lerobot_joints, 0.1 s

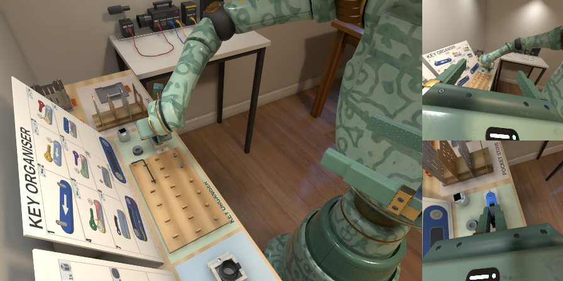R joints 64 53 -87 89 82 -121 -3, 453 -465 46, -2 -67 -74, -100 3 0, 11. L joints 23 28 -20 143 -120 65 -42, 341 17 354, 21 -97 -7, -97 -21 -12, 110. Torso joints 366. Base. Camera 613 134 577, -37 -63 -69, -87 50 1
{"right_j1.pos": 64.3, "right_j2.pos": 53.0, "right_j3.pos": -86.9, "right_j4.pos": 89.4, "right_j5.pos": 81.6, "right_j6.pos": -120.9, "right_j7.pos": -3.0, "right_grip.pos": 10, "left_j1.pos": 22.7, "left_j2.pos": 27.7, "left_j3.pos": -19.9, "left_j4.pos": 142.6, "left_j5.pos": -120.5, "left_j6.pos": 65.2, "left_j7.pos": -41.9, "left_grip.pos": 100, "t1.pos": 366.3, "forward.pos": 0.0, "left.pos": 0.0, "turn_left.pos": 0.0}

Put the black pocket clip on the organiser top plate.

{"right_j1.pos": 64.3, "right_j2.pos": 53.0, "right_j3.pos": -86.9, "right_j4.pos": 89.7, "right_j5.pos": 81.8, "right_j6.pos": -121.1, "right_j7.pos": -2.7, "right_grip.pos": 19, "left_j1.pos": 22.7, "left_j2.pos": 27.7, "left_j3.pos": -19.9, "left_j4.pos": 142.6, "left_j5.pos": -120.5, "left_j6.pos": 65.2, "left_j7.pos": -41.9, "left_grip.pos": 100, "t1.pos": 366.3, "forward.pos": 0.0, "left.pos": 0.0, "turn_left.pos": 0.0}
